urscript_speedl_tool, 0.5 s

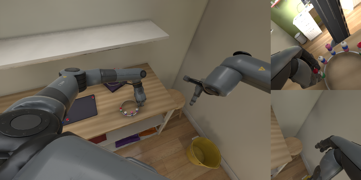R 306 427 309, 0 100 0, 61 0 79, 96, tips 17 -13 122, 29 106 123, 6 107 125, -18 107 121. L 23 654 400, 0 100 1, -39 -1 92, 6, tips 17 -36 123, 25 -61 124, 6 -56 124, -13 -42 57. Camera 1500, 0 78 63, 100 0 0

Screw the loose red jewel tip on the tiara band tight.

speedl(in_tool([0.000, 0.000, 0.000, 0.00, 0.00, 0.00]), a=5) # right
rq_move(0) # right
set_thumb([0.000, 0.000, 0.000]) # right
set_index([0.000, 0.000, 0.000]) # right
set_middle([0.000, 0.000, 0.000]) # right
set_ring([0.000, 0.000, 0.000]) # right
speedl(in_tool([-0.002, 0.000, -0.003, 0.00, -0.01, -0.05]), a=5) # left
rq_move(228) # left
set_thumb([-0.002, 0.018, 0.005]) # left
set_index([0.000, -0.011, 0.001]) # left
set_middle([0.000, -0.013, 0.003]) # left
set_ring([0.000, 0.000, 0.000]) # left
